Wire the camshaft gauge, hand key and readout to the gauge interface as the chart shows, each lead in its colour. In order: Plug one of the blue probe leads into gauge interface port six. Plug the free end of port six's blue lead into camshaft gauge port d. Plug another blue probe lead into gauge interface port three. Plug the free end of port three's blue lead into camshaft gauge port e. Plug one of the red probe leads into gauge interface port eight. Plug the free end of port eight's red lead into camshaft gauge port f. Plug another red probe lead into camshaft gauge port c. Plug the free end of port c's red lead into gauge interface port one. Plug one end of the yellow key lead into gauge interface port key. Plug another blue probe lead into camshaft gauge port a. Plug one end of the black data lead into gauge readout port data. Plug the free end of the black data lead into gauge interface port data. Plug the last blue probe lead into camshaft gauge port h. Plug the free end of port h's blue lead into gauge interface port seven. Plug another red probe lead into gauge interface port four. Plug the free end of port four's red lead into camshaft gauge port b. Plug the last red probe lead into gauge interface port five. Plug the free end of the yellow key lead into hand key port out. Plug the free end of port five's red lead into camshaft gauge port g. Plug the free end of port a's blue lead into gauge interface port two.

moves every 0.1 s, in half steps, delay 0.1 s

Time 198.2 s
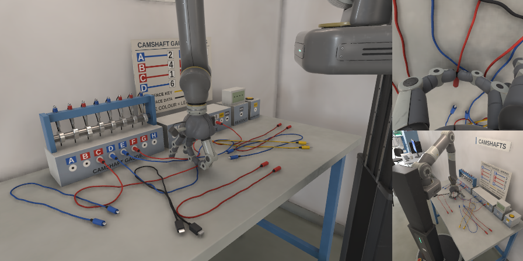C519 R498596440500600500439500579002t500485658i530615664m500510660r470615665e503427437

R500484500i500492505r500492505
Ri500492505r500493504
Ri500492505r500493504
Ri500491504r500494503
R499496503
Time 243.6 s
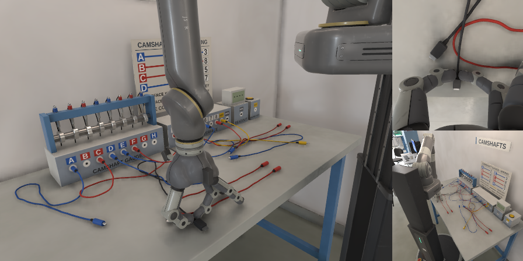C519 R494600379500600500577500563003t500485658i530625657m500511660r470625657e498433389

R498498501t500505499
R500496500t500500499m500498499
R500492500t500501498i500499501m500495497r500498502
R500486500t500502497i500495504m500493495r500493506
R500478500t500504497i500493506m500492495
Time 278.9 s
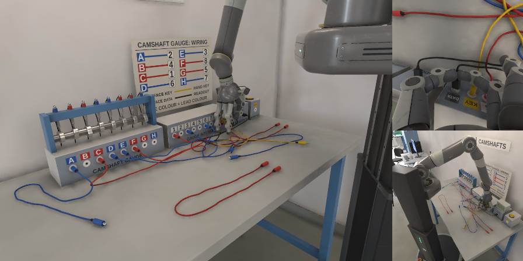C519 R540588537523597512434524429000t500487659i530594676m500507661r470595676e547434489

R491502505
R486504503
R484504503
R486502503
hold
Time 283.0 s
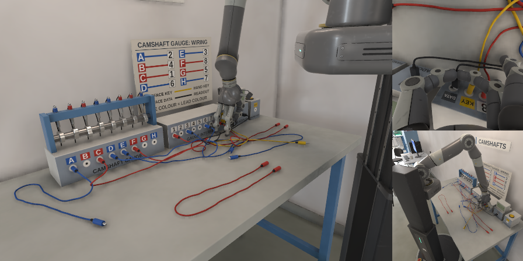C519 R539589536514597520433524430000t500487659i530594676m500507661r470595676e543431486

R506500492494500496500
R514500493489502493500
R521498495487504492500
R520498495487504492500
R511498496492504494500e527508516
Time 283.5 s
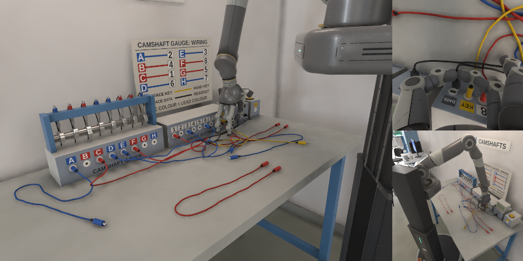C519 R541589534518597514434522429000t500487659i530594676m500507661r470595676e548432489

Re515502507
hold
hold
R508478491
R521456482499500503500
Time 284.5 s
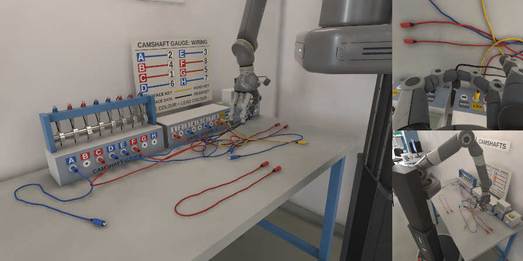C519 R555578530512599504429511431000t500487659i530594676m500507661r470595676e570420489

R562552527486510526500e633568537
R542584517488508521500e600590540
R520590510494506515500e556588534
R503574501498504507500
R500552500
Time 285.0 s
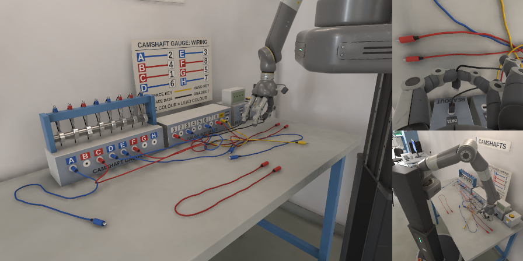C519 R571590536491599491424487436000t500487659i530594676m500507661r470595676e598436497

R503534501
R502524499
R500514500
R500506500
hold
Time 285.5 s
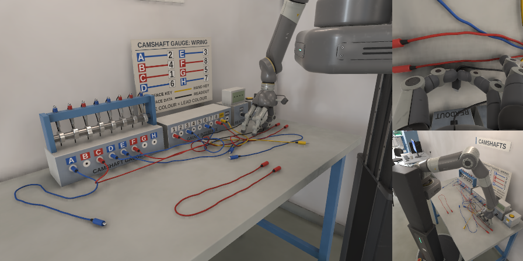C519 R571599536490599491423487437000t500488659i530594676m500508661r470595676e598443500

hold
R500506500m500488493
R500508500t500506497m500490495
Rt500505497m500492496
Rt500504498i500501500m500493497r500501499
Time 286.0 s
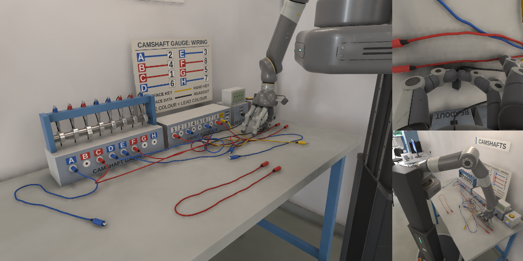C519 R571599536490599492423487437000t500488658i530595676m500508661r470595676e598443500

Ri500505498m500494497r500504498
Rt500503499i500508496m500494498r500508496
Ri500510495m500495498r500510495
Ri500510494r500510495
R497506499i500509495m500495499r500509495
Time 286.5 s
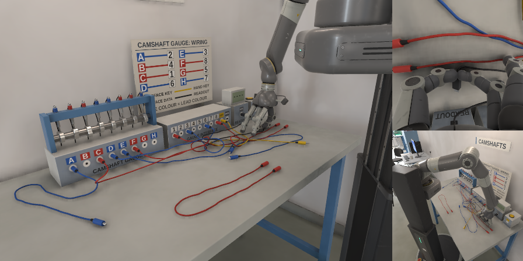C519 R571599536490599492423487437000t500488658i530602673m500508660r470602673e598443500

R495506498t500502499i500508495r500508495
R493506498i500506496r500506496
R490506497i500504497r500505496
R490506497i500503497m500496499r500504497
Ri500503498
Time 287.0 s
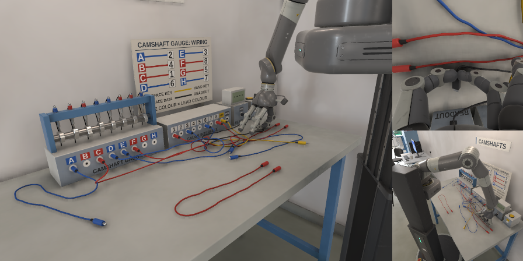C519 R571599535490599492423487437000t500488658i530613666m500508660r470613666e597443500

Rr500502499
Ri500502499r500502499
hold
R492506496
R490506495
R489508493
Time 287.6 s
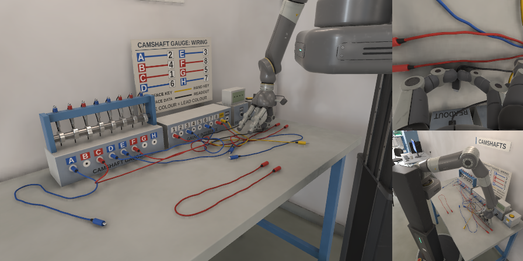C519 R570599535490599492423487437000t500487658i530617663m500508661r470617663e597443500

R489506493
R489506491
R489506491
R491506492
hold
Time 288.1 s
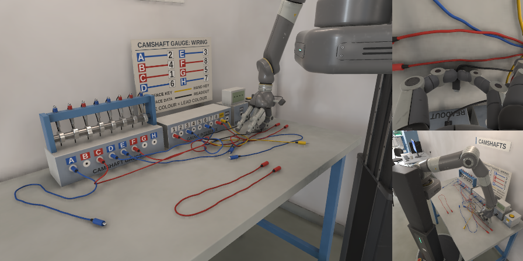C519 R568600534490599492423487437000t500487658i530617663m500508661r470617663e595443500

hold
R496506495
R496506493497500503500
R493506492495500504500
R493508492495500504500
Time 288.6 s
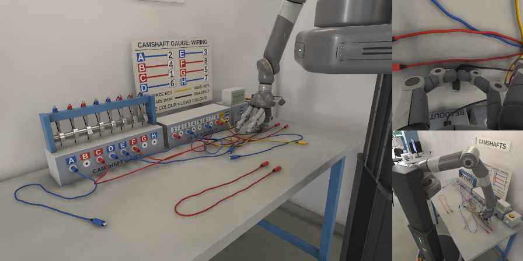C519 R567600534489599491423486437000t500487658i530617663m500508661r470617663e596443500

R493508492496498506500
R493506492494498506500
R494506494496500506500
R496506495497500503500
hold
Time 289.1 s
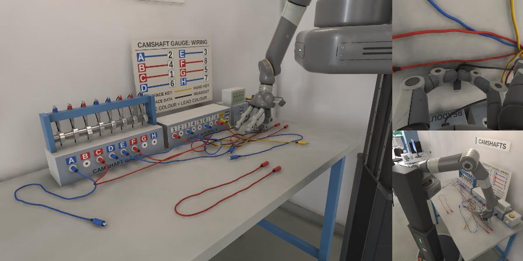C519 R566600533484598488424480438000t500487658i530617663m500508661r470617663e600446500

hold
R497502497t500503499i500501499m500495498r500501499
Rt500505498i500499501m500493497r500499500
R497502497i500497502m500492496r500498502
R499498496i500495504r500494504
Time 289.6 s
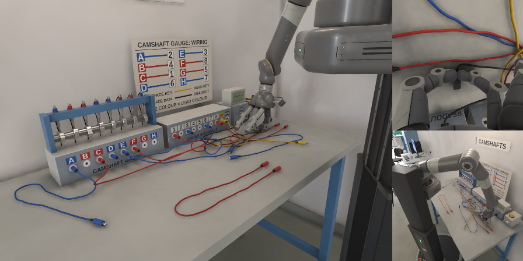C519 R566600533484598487425480438000t500487658i530617663m500508661r470617663e601446500

R499492496t500506497i500495504m500491495r500493505
R499482498i500494504m500490495r500496503
R499462498t500507496i500496502m500489494r500495503
R497444499
R484432495497494497500t500508496i500495503m500488493r500495503
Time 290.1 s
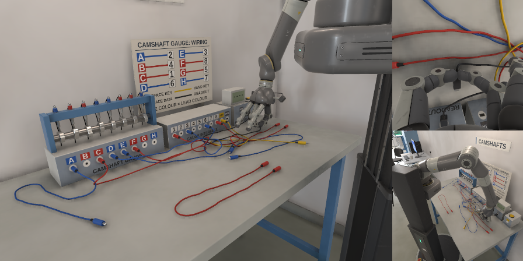C519 R566596532484598487425480438000t500488659i530609669m500508661r470611668e601442499

R464432493496488493500t500508495i500492505m500487492r500494503
R434466491496486493500i500492505r500493504
R412502490494486494500t500508495i500493504r500493504
R420522500494488494500r500493503
R441526514496490495500
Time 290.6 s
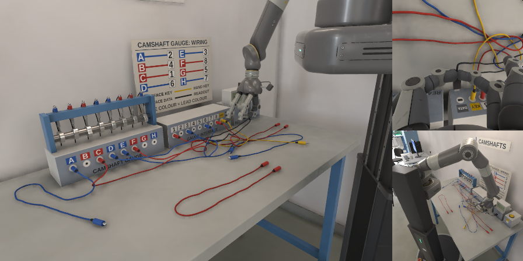C519 R551585530491598482431481430000t500488659i530600674m500508661r470600674e590434497

R464522519i500497501r500496502
R479516518
R489508510
Ri500498501
hold
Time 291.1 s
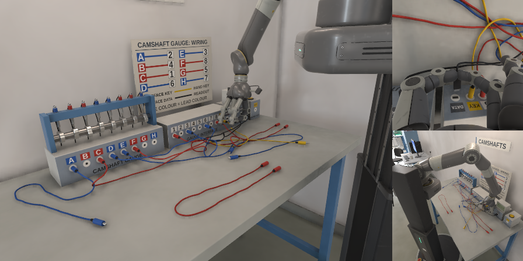C519 R543590534493598480433481429000t500488659i530596676m500508661r470595676e581441500

hold
R496496512
R488494521499500503500
R489496517
R492498509
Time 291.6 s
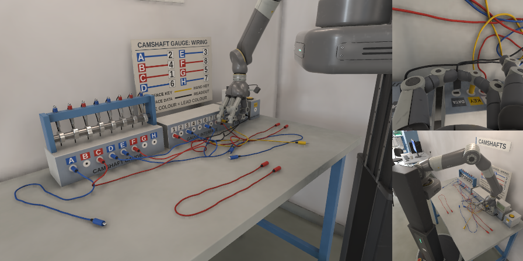C519 R542589536492598480433480429000t500488659i530595676m500508661r470595676e581442501

R491500505
R491500510
hold
R497498510
R499498511
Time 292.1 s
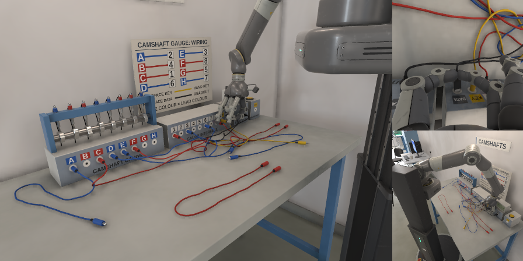C519 R541589538492598480433480429000t500488659i530595676m500508661r470595676e580444501

R498498511500500500500
R494498506
R489500499
R487500498
R484500497
